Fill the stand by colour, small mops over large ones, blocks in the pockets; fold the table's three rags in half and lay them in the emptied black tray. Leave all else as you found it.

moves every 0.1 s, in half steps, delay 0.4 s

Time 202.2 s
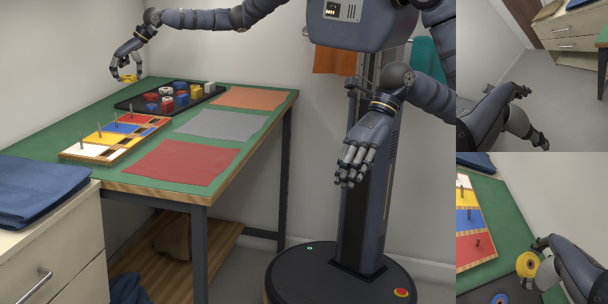C522 R412617703501600500404501471050t515512624i524577625m506577625r490543556l478542551e511571736 L573621516500600500570500572096t515512623i521394624m504394625r487393622l472396602e657603567

R492500398
R492500398500502500500
R490500399500502500500
R490502399498504501500
R490502399
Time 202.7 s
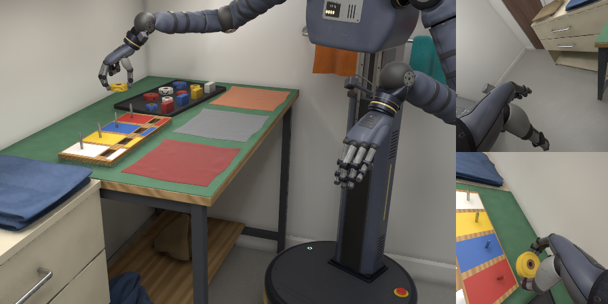C522 R410617675501600500403501475050t515512624i524577625m506577625r490543556l478542551e500571728 L573621516500600500570500572096t515512623i521394624m504394625r487393622l472396602e657603567

R492500396500502500500
R492500396501504502500
R493506402
R495520424500502500500
R497532451
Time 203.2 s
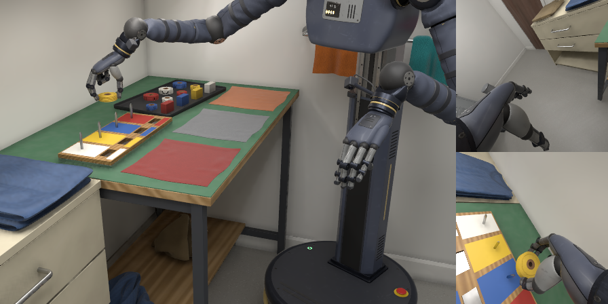C522 R406618644501600500403501478050t515512624i524577625m506577625r490543556l478542551e488578705 L573621516500600500570500572096t515512623i521394624m504394625r487393622l472396602e657603567

R498536478
R499530496
R501516502
hold
hold
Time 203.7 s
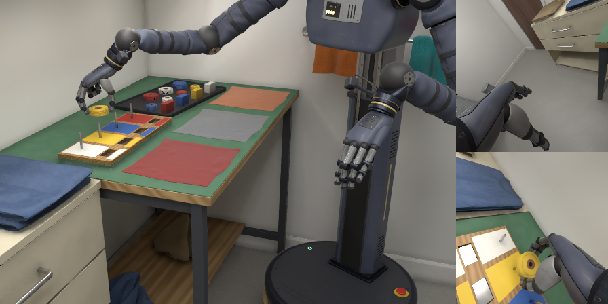C522 R405623627501600500402501480050t515512624i524577625m506577625r490543556l478542551e485582689 L573621516500600500570500572096t515512623i521394624m504394625r487393622l472396602e657603567

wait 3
R500500500
hold
hold
R500504500
R500510500
R500514500
R500514500
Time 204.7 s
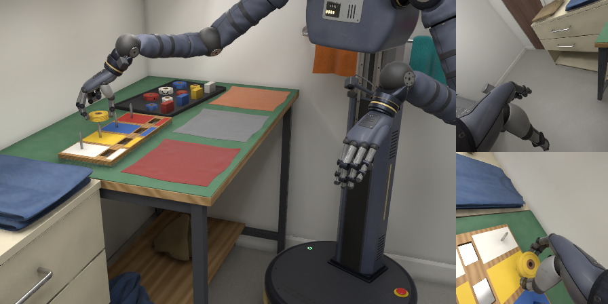C522 R405626627501600500402501479050t515512624i524577625m506577625r490543556l478542551e486583688 L573621516500600500570500572096t515512623i521394624m504394625r487393622l472396602e657603567

R500512500
R500512500
R500514500
R500518500
R500524500
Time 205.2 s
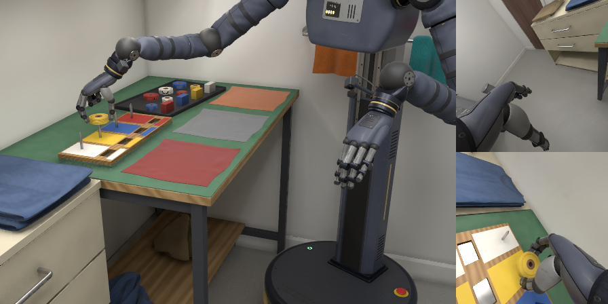C522 R405628627501600500402501480050t515512624i524577625m506577625r490543556l478542551e487584688 L573621516500600500570500572096t515512623i521394624m504394625r487393622l472396602e657603567

R500530500
R500530500
R502528499
R502524499
R500518500
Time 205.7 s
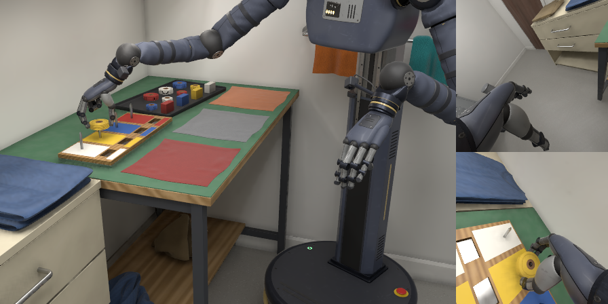C522 R405633627501600500402501479050t515512624i524577625m506577625r490543556l478542551e487585687 L573621516500600500570500572096t515512623i521394624m504394625r487393622l472396602e657603567

hold
hold
hold
hold
Rt502517498i499491499m500491498
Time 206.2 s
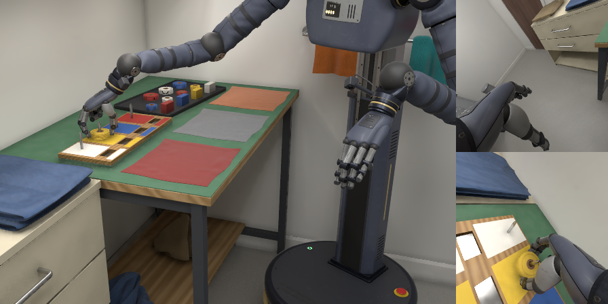C522 R405640627501600500402501479050t515512624i524577625m506577625r490543556l478542551e489587685 L573621516500600500570500572096t515512623i521394624m504394625r487393622l472396602e657603567

Rt501506500i500497500m500497500
Rt500499500i500501500m500501500
Rt499498500i500502500m500502500
Rt500497500i500503500m500503500
Rt500496500i500504500m500504500
Rt500493500i500509500m500510500r500498504l500498503
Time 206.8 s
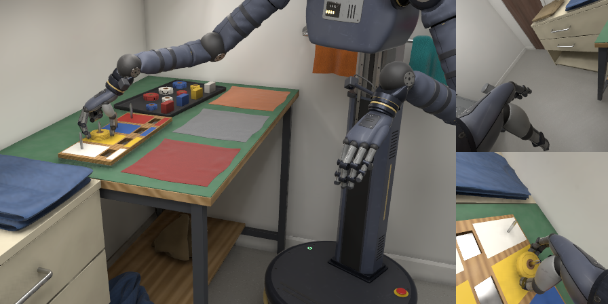C522 R405640627501600500402501479052t516511624i524578625m506577626r490543556l478542551e489587685 L573621516500600500570500572096t515512623i521394624m504394625r487393622l472396602e657603567

Rt500496500r500499503l500499503
Rt500499500r500498507l501498505
Rr500499504l500499503
Ri499501500r500500504
Rr500500502l500500502
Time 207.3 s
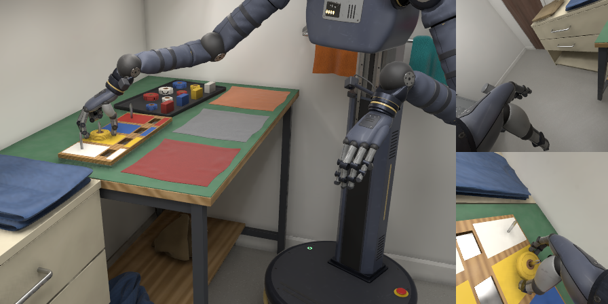C522 R405640627501600500402501479069t515504624i524587625m506587626r490542559l478541553e489587685 L573621516500600500570500572096t515512623i521394624m504394625r487393622l472396602e657603567

Rr500500502
Rr500500502
Rr500500502l500500502
R500498500r500499501
R500484500l501500501
R500468500l501499501
R501448502
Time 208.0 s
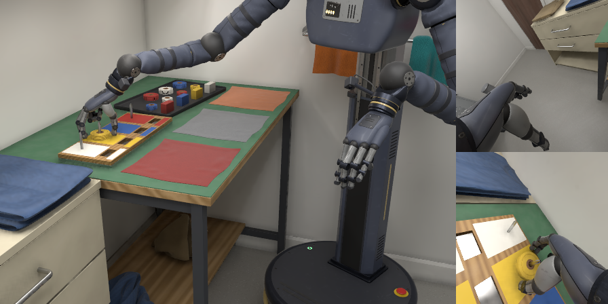C522 R405640627501600500402501479069t515504624i523589625m506589626r490541565l478540558e489587685 L573621516500600500570500572096t515512623i521394624m504394625r487393622l472396602e657603567

R501432502
R503422510
R505424524500500500500
R509450554500498500500
R512480580500496500500
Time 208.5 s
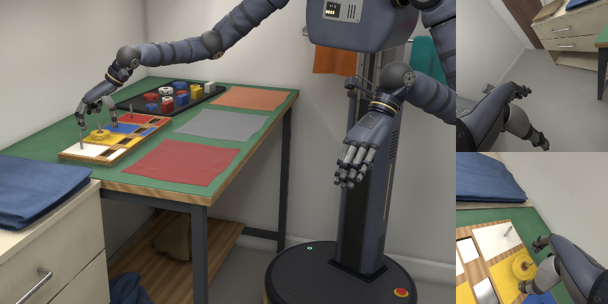C522 R405630627500600500402500480069t515504624i523589625m506589626r490540566l479539560e487584687 L573621516500600500570500572096t515512623i521394624m504394625r487393622l472396602e657603567

R516496595499496498500
R518502599499496498500e525472595
R516504600500496500500
R517504597500496500500
R517504597500496500500
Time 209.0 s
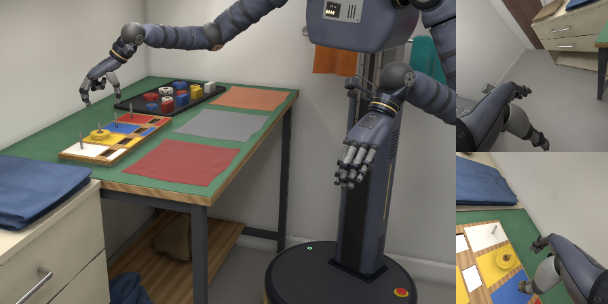C522 R408619643500600500403500478069t515504624i523589625m506589626r490540566l479539560e489580704 L573621516500600500570500572096t515512623i521394624m504394625r487393622l472396602e657603567

R517504597500496500500
R517504597499496498500
R517504597501496498500
R516504600502496499500
R516506600500496500500
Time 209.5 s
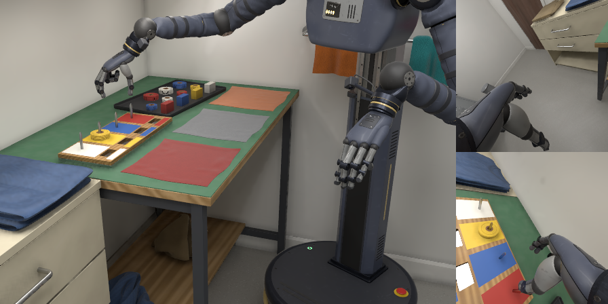C522 R412620670500600500404500474069t515504624i523589625m506589626r490540566l479539560e499571727 L573621516500600500570500572096t515512623i521394624m504394625r487393622l472396602e657603567

R518506599500496500500
R517506597502496499500
R517504597502496499500
R517504597500496500500
R517504597499496498500
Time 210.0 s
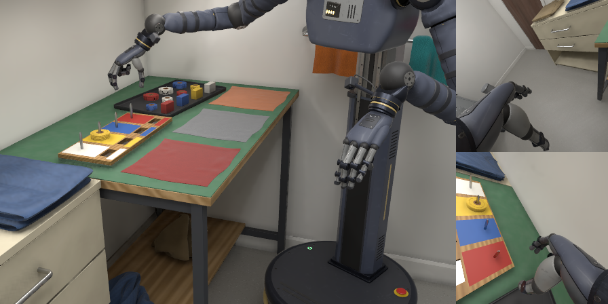C522 R417621696500600499405500470069t515504624i523589625m506589626r490540566l479539560e512569738 L573621516500600500570500572096t515512623i521394624m504394625r487393622l472396602e657603567

R517504597501496498500
R517504597502496499500
R516508593500496500500
R515514581500496500500
R510524566
